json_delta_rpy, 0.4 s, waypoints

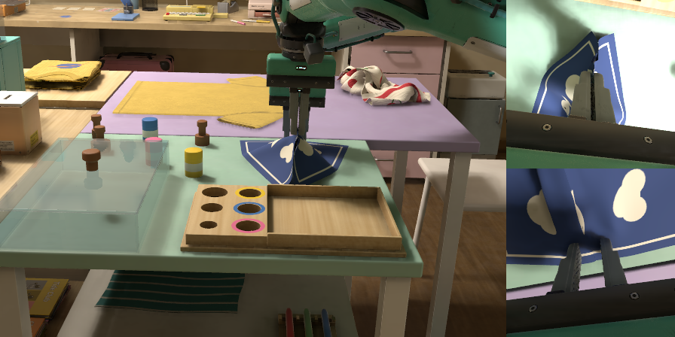R 438 -466 13, 0 -1 -100, 99 -14 0, 23. L 468 -253 102, 0 0 -100, 99 -13 0, 2. Base. Camera 640 801 424, -9 -93 -35, -100 8 2

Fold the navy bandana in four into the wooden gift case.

{"right": {"position": {"x": 0.2, "y": -0.7, "z": -6.2}, "rotation": {"roll": 0.1, "pitch": 0.2, "yaw": -0.1}, "grip": 0.15}, "left": {"position": {"x": 0.6, "y": -0.3, "z": -0.6}, "rotation": {"roll": 0.2, "pitch": -0.4, "yaw": 0.0}, "grip": 0.03}, "base": {"forward": 0.1, "left": 0.4, "turn_left": 0.0}}
